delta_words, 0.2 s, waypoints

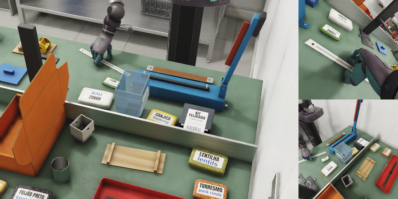R -161 1239 1449, 0 100 -1, -59 -1 -81, 18, tips 17 24 106, 17 70 107, 6 44 74, -10 40 66, -21 39 60. Base. Camera 2055, 3 71 70, 100 -4 0

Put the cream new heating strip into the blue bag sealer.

R down 2 away 1 tipaway 0 close 6t501505500i500496501m500500500r500500500l500500500 B500500500
